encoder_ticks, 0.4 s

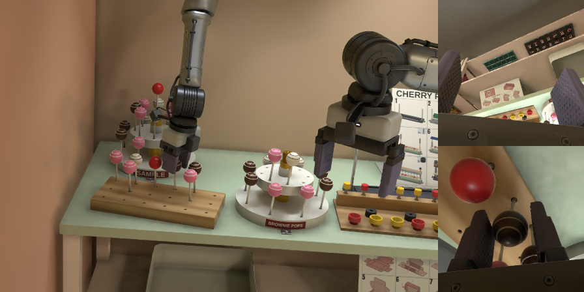R joints 10 64 -75 80 40 -34 -49, 215 -524 100, 1 -15 -99, -100 -7 0, 40. L joints 49 18 -58 80 49 -96 48, 561 100 366, 0 0 -100, 0 -100 0, 94. Torso joints 746. Base. Camera 1417 456 724, -77 -54 -34, -60 80 8
2158,2772,1195,2961,2499,1657,1489,40,2603,2256,1384,2953,2603,958,2593,94,746,0,0,2048

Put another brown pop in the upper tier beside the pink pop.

2158,2772,1195,2963,2498,1656,1490,34,2603,2256,1384,2953,2603,958,2593,94,746,0,0,2048
